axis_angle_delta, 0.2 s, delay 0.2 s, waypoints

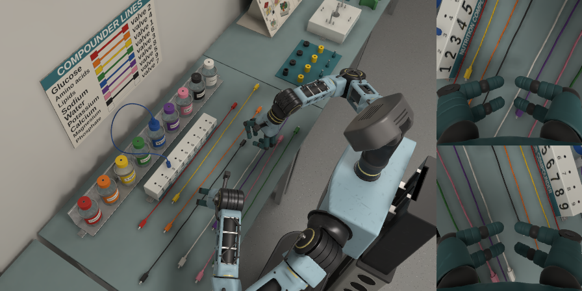R 427 -108 82, 34 33 -88, 91 -34 23, 13, tips 19 -15 109, 19 15 109, -19 15 109, -19 -15 109. L 426 156 62, 40 -26 -88, -87 -42 -27, 13, tips 19 15 109, 19 -15 109, -19 -15 109, -19 15 109. Base. Camera 109 665 1281, 29 -48 -83, -85 -53 1

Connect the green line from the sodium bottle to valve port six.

right position: -5.6 -8.1 -2.0; rotation: -0.66 0.52 0.53 19.1; gripper: 1.4; thumb: 0.0 0.0 0.0; index: 0.0 0.0 0.0; middle: 0.0 0.1 0.0; ring: 0.0 -0.1 0.0
left position: -4.5 5.4 -1.0; rotation: 0.57 0.60 -0.57 19.9; gripper: 1.3; thumb: 0.0 0.0 0.0; index: 0.0 0.1 0.0; middle: 0.0 0.0 0.0; ring: 0.0 0.0 0.0
base: 0.0 0.0 0.0
